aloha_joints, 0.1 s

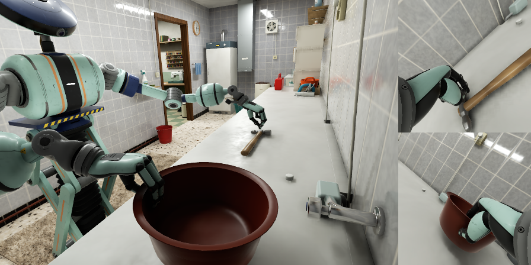R joints 49 58 -52 110 34 -41 39, 638 -263 1041, 45 16 -88, 83 29 48, 0, tips 17 37 123, 20 52 125, 2 49 122, -14 48 121. L joints 49 45 -20 54 60 -55 -25, 696 517 975, 17 6 -98, -98 12 -16, 0, tips 17 -57 116, 24 -60 123, 5 -50 118, -10 -43 56. Torso joints 462. Camera 904 -585 1305, -42 86 -30, 90 42 -5
[0.847, 0.790, -0.344, 0.940, 1.045, -0.952, -0.435, 0.00, 0.017, -0.057, 0.116, 0.024, -0.060, 0.123, 0.005, -0.050, 0.118, -0.010, -0.043, 0.056, 0.863, 1.008, -0.914, 1.920, 0.601, -0.710, 0.681, 0.00, 0.017, 0.037, 0.123, 0.020, 0.052, 0.125, 0.002, 0.049, 0.122, -0.014, 0.048, 0.121, 0.462]

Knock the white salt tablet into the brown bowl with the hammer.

[0.841, 0.793, -0.342, 0.948, 1.046, -0.953, -0.430, 0.05, 0.015, -0.041, 0.125, 0.024, -0.061, 0.125, 0.006, -0.059, 0.126, -0.010, -0.040, 0.066, 0.857, 1.011, -0.910, 1.926, 0.592, -0.705, 0.686, 0.00, 0.018, 0.076, 0.100, 0.019, 0.026, 0.110, 0.005, 0.040, 0.117, -0.011, 0.041, 0.117, 0.462]
